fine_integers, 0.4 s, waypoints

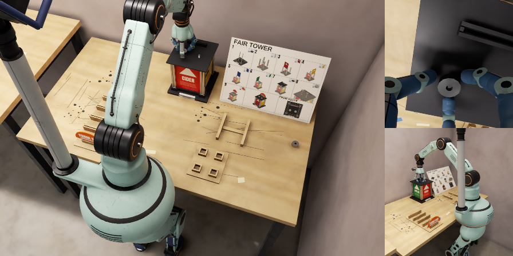R 581 17 222, 0 0 -100, -26 -97 -1, 37, tips 0 -27 146, 23 13 146, -23 13 146. Base. Camera -462 -406 1252, 53 20 -82, 33 -95 -2
58109,1691,22216,-31101,4075,-45,3748,0,-2679,14630,2329,1331,14589,-2307,1324,14623,0,0,0

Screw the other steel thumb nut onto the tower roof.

57929,1222,25050,-31135,3807,-35,3940,0,-2725,14629,2330,1313,14584,-2322,1324,14631,1,13,0
